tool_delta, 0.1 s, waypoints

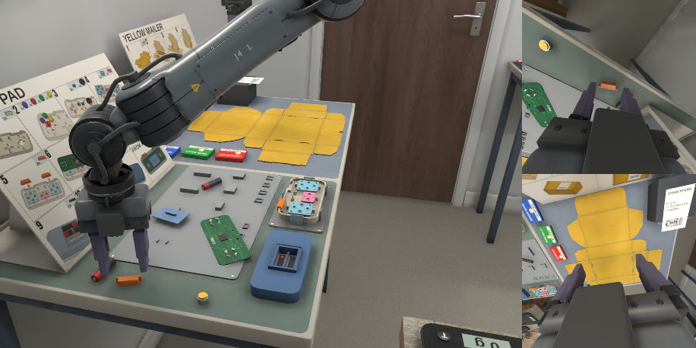R -59 213 1283, 0 100 0, 24 0 97, 94. L -208 427 547, 0 100 0, -99 0 -13, 47. Base. Camera 470, 0 45 89, 100 0 0

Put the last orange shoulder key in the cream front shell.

R500499500 L499500519500501501500 B500500500
